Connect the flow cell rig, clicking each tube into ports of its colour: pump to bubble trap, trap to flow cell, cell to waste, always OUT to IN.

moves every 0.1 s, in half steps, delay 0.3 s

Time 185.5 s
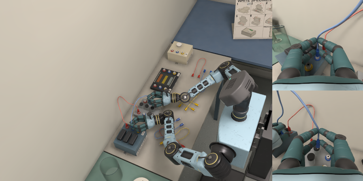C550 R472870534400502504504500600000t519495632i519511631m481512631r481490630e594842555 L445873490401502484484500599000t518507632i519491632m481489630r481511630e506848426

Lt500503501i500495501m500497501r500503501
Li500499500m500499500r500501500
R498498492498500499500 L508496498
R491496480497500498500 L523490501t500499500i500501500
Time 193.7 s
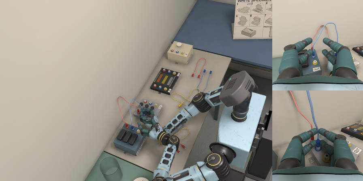C550 R460884521449501586586500551002t519492631i519509630m481513631r481489630e550852507 L462855481425502566566500575026t518521631i519479631m481479631r481521631e486830373

Rt500500501r500499500
R508496495t500501500m500499500r500501500 L502500497
R517488480499496502500t500501500i500499500m500499500 L499500483500502500500
R527484469495490504500 L498502473500504500500
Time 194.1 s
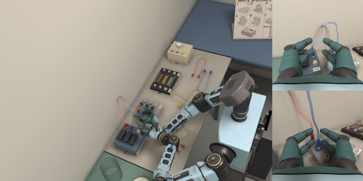C550 R460884521449502586586500551020t519482631i519517631m481517631r481482631e550852507 L462855481425502566566500575026t518521631i519479631m481479631r481521631e486830373

R531482470489476510500 L499502468500506500500
R535482479481464514500 L499502471
R537484490477452518500 L498502473500506500500
R543482496471444519500 L498502473499506502500
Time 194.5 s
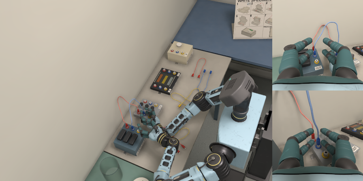C550 R463882517446503584584502554018t519483631i519517631m481517631r481483631e552853510 L461856478426502567567500574026t518521631i519479631m481479631r481521631e487830371

R549480501465440521500 L498502470501508503500
R553478503458440521500 L495504466502508501500
R556476505449446517500 L495504463500508500500
R555478507439454513500t500496500i500504500m500504500r500496500 L496504462500508500500
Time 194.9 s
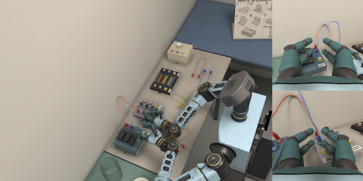C550 R468880515424507565565519574018t519483631i519517631m481517631r481483631e561854527 L461856473429502570570500571026t518521631i519479631m481479631r481521631e489828364

R552478507431468508500 L496502462500510500500
R548482507426480505500 L497504465502510501500
R544484502422494500500 L495504466502510501500
R540488497422504495500 L496504469500508500500
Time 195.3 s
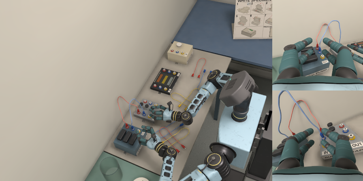C550 R477877515408514536538548579021t519481631i519518631m481518631r481481631e577848546 L460857467432502573574500568026t518521631i519479631m481479631r481521631e492826357

R534492491424512492500 L498502470500508500500
R530496486427518489500 L498502473500508500500
R526498481426524486500 L499502476
R524500477428528483500 L499502476500506500500
